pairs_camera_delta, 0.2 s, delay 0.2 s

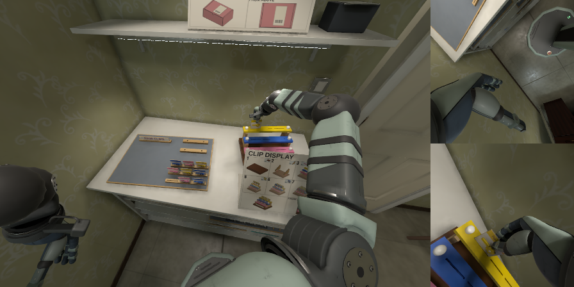R 235 -130 814, 9 64 77, -11 -76 64, 0, tips 13 33 105, 20 45 105, 5 43 106, -8 36 47. L -317 257 280, -9 98 -16, 27 -13 -95, 81, tips 13 10 103, 18 -89 104, 3 -90 105, -11 -90 102. Base. Head -26 47. Camera 717, 0 -68 -73

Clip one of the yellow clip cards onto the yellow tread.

R: position x=+2 y=-1 z=+1 rotation rx=-0.1 ry=-0.9 rz=-0.9 thumb thumb_x=+0 thumb_y=+9 thumb_z=-3 index index_x=-1 index_y=-3 index_z=-1 middle middle_x=-1 middle_y=-5 middle_z=-3 ring ring_x=+0 ring_y=+0 ring_z=+0 | L: position x=+0 y=+0 z=+0 rotation rx=+0.0 ry=+0.0 rz=-0.1 | base forward=+0 left=+0 turn_left=+0.0
